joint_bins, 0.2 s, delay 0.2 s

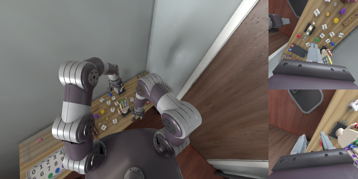R joints -22 14 63 97 2 6 45, 305 -90 162, 0 0 -100, 42 91 0, 49. L joints -18 28 10 95 1 48 -18, 459 53 358, -1 -1 -100, 58 81 -2, 1. Torso joints 851. Base. Camera 16 -11 940, 60 -9 -79, -15 -99 0

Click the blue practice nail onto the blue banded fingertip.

128 128 128 128 128 128 128 134 124 131 134 131 131 116 108 0 128 128 128 128
